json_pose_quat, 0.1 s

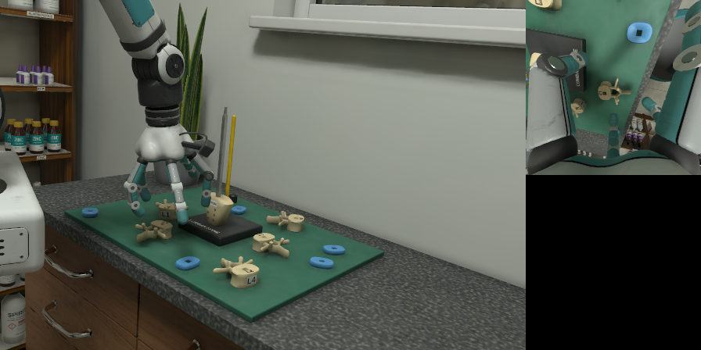R 412 138 105, 15 3 -99, -88 46 -12, 107, tips 0 -66 147, 113 -36 129, 35 48 147, -35 48 147, -112 -36 129. Base. Camera 87 -687 391, 52 82 -24, 85 -51 10
{"arm": {"position": [0.412, 0.138, 0.105], "rotation": [0.071, -0.518, 0.852, -0.027], "gripper": 0.107, "thumb": [0.000, -0.066, 0.147], "index": [0.113, -0.036, 0.129], "middle": [0.035, 0.048, 0.147], "ring": [-0.035, 0.048, 0.147], "little": [-0.112, -0.036, 0.129]}, "base": [0.000, 0.000, 0.000]}

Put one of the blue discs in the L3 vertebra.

{"arm": {"position": [0.404, 0.132, 0.104], "rotation": [0.065, -0.496, 0.866, -0.023], "gripper": 0.089, "thumb": [0.000, -0.058, 0.147], "index": [0.112, -0.036, 0.129], "middle": [0.028, 0.039, 0.147], "ring": [-0.028, 0.039, 0.147], "little": [-0.113, -0.036, 0.129]}}
